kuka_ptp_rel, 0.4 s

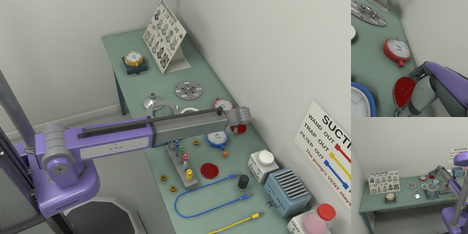R joints 7 82 298 33 -62 -63, 884 -10 817, 0 0 -100, 70 71 0, 81, tips 15 -4 122, 21 91 122, 4 94 123, -13 90 120, -27 87 105. Torso joints 621. Base. Camera 147 -759 2017, 30 59 -75, 89 -45 0

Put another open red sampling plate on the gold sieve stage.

PTP_REL {A1 -0.06, A2 0.66, A3 -1.1, A4 -0.23, A5 -0.54, A6 0.48}
GRIP(66.3)
SET_ring({ring_x 1.3, ring_y -0.7, ring_z -0.1})
